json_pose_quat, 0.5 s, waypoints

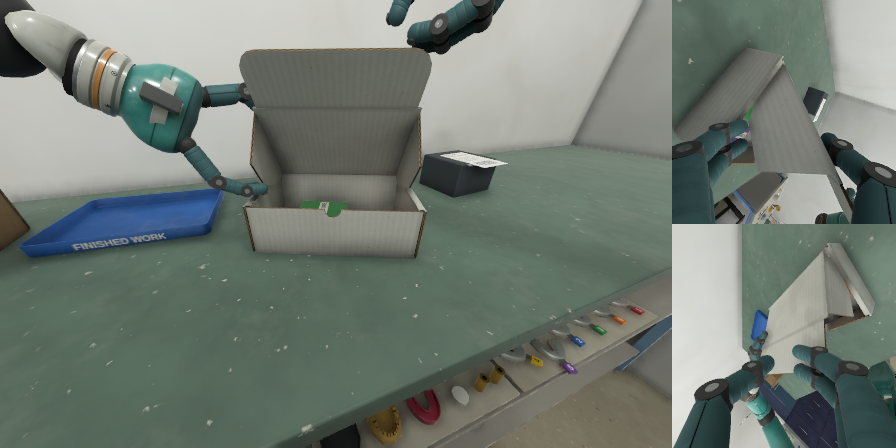R 496 -77 1126, 17 66 -73, -56 -55 -62, 20, tips 0 -19 146, 12 17 147, -12 18 146. L 520 101 989, 40 -76 -52, 47 -32 83, 79, tips 0 49 146, 12 -47 146, -12 -48 147. Base. Head 0 30. Camera 198 0 1061, 87 0 -50, 0 -100 0
{"right": {"position": [0.496, -0.077, 1.126], "rotation": [0.364, -0.879, 0.307, 0.033], "gripper": 0.020, "thumb": [0.000, -0.019, 0.146], "index": [0.012, 0.017, 0.147], "middle": [-0.012, 0.018, 0.146]}, "left": {"position": [0.520, 0.101, 0.989], "rotation": [0.488, 0.810, 0.321, 0.054], "gripper": 0.079, "thumb": [0.000, 0.049, 0.146], "index": [0.012, -0.047, 0.146], "middle": [-0.012, -0.048, 0.147]}, "base": [0.000, 0.000, 0.000], "head": [0.003, 0.523]}

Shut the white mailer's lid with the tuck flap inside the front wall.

{"right": {"position": [0.504, 0.023, 1.115], "rotation": [0.342, -0.937, 0.065, -0.020], "index": [0.012, 0.018, 0.147]}, "left": {"position": [0.519, 0.102, 0.984], "rotation": [0.487, 0.810, 0.323, 0.051], "gripper": 0.085, "thumb": [0.000, 0.048, 0.145], "index": [0.012, -0.061, 0.145], "middle": [-0.012, -0.047, 0.147]}}
